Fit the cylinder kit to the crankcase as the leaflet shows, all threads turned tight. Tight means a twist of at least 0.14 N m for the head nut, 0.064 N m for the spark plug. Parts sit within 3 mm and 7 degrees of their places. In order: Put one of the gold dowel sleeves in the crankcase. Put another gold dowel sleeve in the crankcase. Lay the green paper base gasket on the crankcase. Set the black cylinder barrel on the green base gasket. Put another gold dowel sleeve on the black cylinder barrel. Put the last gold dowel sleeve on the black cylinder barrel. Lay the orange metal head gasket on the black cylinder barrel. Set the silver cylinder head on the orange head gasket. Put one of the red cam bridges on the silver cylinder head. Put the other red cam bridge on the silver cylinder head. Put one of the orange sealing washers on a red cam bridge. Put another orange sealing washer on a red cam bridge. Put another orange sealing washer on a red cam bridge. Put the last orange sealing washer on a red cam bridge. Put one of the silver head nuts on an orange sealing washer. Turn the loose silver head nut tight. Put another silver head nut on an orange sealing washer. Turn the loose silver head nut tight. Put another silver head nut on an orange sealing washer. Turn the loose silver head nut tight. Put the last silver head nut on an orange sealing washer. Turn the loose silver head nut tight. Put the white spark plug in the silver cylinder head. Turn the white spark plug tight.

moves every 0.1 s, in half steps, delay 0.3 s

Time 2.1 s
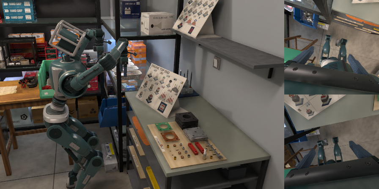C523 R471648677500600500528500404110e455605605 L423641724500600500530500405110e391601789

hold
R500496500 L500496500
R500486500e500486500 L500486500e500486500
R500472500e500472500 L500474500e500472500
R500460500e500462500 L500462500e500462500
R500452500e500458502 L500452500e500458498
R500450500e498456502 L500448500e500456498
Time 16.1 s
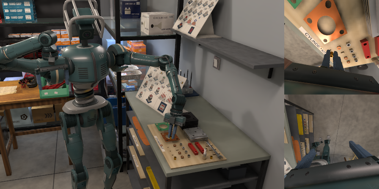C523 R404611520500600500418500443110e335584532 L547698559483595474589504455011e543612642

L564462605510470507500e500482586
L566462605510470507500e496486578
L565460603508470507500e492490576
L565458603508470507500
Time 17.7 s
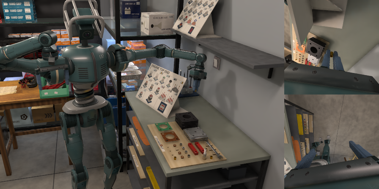C523 R404611520500600501418500443110e335584532 L593665654486597478585523547011e533613701

L469508622503474492500
L465508620503474492500
L465504622502474494500
L465500622503472492500
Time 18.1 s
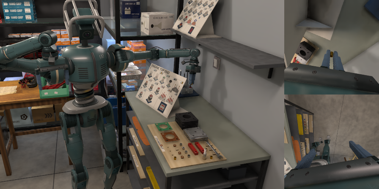C523 R404611520500600501418500443110e335584532 L589665681495598479574518565011e519625715

L465496622501472492500e437528533
L465490622501472492500
L469488620501472490500
L479486623503470488500
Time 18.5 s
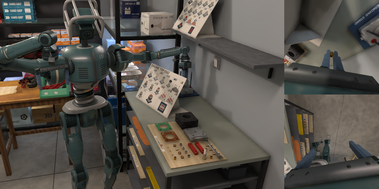C523 R404611520500600501418500443110e335584532 L581665708506598480560513579010e505631725

L491486626503470486500
L505488623505470484500
L516488611505470484500
L520490584505478486500
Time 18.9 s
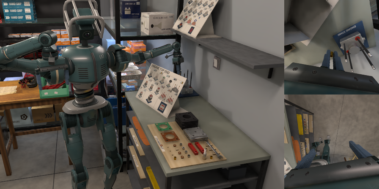C523 R404611520500600500418500443110e335584532 L575662735518597483542508591011e496631729

L518494555505486488500
L512496527504492494500
L505498508
hold
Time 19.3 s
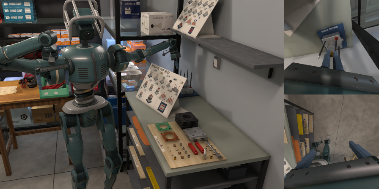C523 R404611520500600500418500443110e335584532 L577659756530595490525502597011e497628729

hold
hold
hold
hold
hold
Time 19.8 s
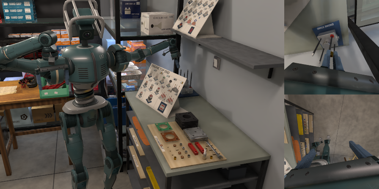C523 R404611520500600500418500443110e335584532 L578659758532594493523500597011e497628729

hold
Le496496502
Le487476509
Le483462513
L500500502e483458511
Le485456511
L500500502e487452507
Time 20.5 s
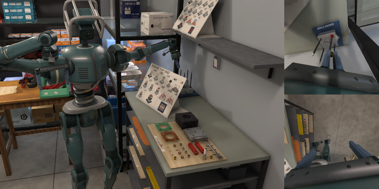C523 R404611520500600500418500443110e335584532 L578659758532594493523500597011e495623731

Le487440509
L498500504500498498500e492444503
Le492452499
Le500456498
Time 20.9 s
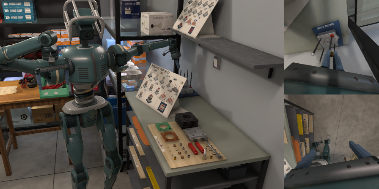C523 R404611520500600500418500443110e336584532 L578659758532595493523500597011e493613732

L500498500e504464496
L500498500500500500500
hold
hold
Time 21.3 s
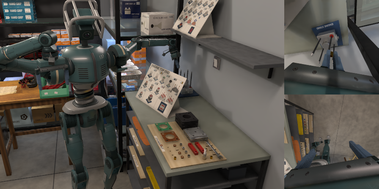C523 R404611520500600500418500443110e335584532 L578659758533594492523500597011e492604732

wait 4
L502500498
L506502496
L508502495
L509502493
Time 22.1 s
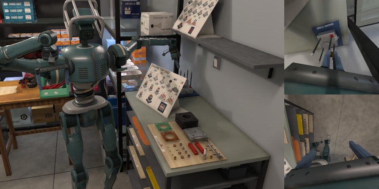C523 R404611520500600500418500443110e335584532 L578659758533594492523500597011e493604732

L509502493502500500500
L509502493
L509502493
L508502495
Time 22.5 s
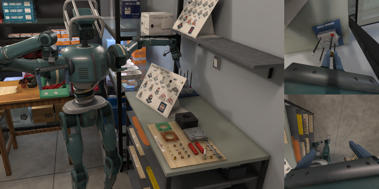C523 R404611520500600500418500443110e335584532 L580659757533594493523500597011e494604731

L508504495
L506506494
L504508496
L500508500
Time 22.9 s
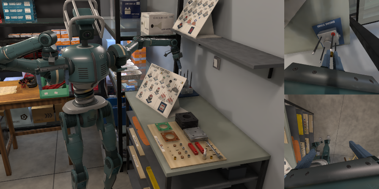C523 R404611520500600500418500443110e335584532 L582660755532594493523499597011e495604731

L500506502
L500506500
L500508500
L500510500
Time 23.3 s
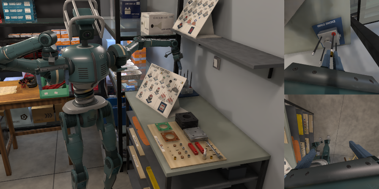C523 R404611520500600500418500443110e335584532 L583661755532594493523499597011e496605731

L500508500
L500508500
L500510500
L500512500
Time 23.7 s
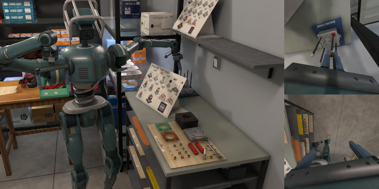C523 R404611520500600500418500443110e335584532 L583663755532594493523499597011e496605731

L500510500
L500500500
hold
hold
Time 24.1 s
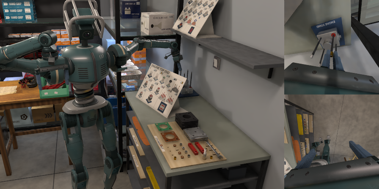C523 R403611520500600501418500443110e335584532 L583664755533594493523499597011e496606731

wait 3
L500500502
hold
hold
L500502502
hold
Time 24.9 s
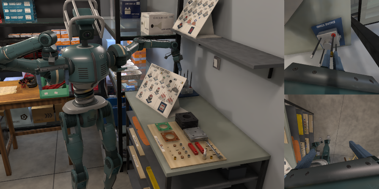C523 R404611520500600500418500443110e335584532 L583664755532594493523500597011e496606731

hold
L498502502
hold
hold
L500502500
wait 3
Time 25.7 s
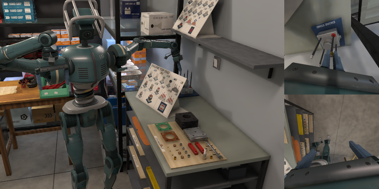C523 R404611520500600500418500443110e335584532 L582665755533594493523500597011e496606731

L502500500
hold
L502502500
hold
L500502502
hold
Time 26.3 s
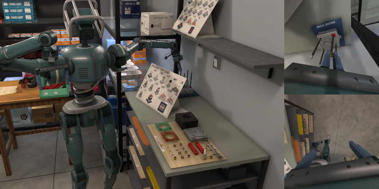C523 R404611520500600500418500443110e335584532 L583665755532594493523500597011e496606731

hold
L500520500
L500540500
L500552500
L500552500502500502500
L500552502
L502552500
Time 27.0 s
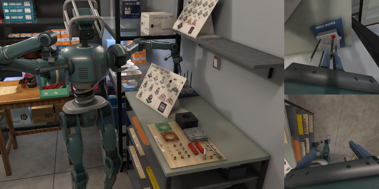C523 R404611520500600500418500443110e335584532 L582671755532594493523500597011e496609731

L500550502
L500548502
L500544502
L502536502
